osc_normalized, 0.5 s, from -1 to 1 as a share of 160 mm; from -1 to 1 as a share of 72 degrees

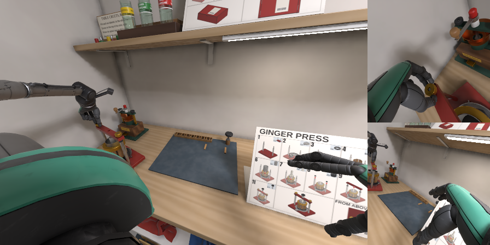R 374 1 272, -4 64 -77, 49 68 54, 96, tips 15 -12 123, 21 106 124, 4 106 125, -13 107 122, -28 104 102. L 161 823 223, 0 0 -100, 5 -100 0, 25, tips 14 -27 124, 24 -67 125, 7 -67 125, -10 -41 66, -21 -39 60. Base. Head 46 26. Camera 98 66 526, 59 64 -48, 71 -70 -5

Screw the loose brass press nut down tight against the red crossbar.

[0.000, 0.000, 0.000, 0.000, 0.000, 0.000, -1.00, 0.000, 0.000, 0.000, 0.000, 0.000, 0.000, 0.000, 0.000, 0.000, 0.000, 0.000, 0.000, 0.000, 0.000, 0.000, -0.003, 0.001, 0.000, -0.002, -0.004, -0.050, 0.87, 0.011, -0.102, -0.037, -0.007, 0.070, -0.023, 0.001, 0.053, -0.012, 0.000, 0.000, -0.027, 0.004, -0.007, -0.027, 0.000, 0.000, 0.000, 0.000, 0.000]
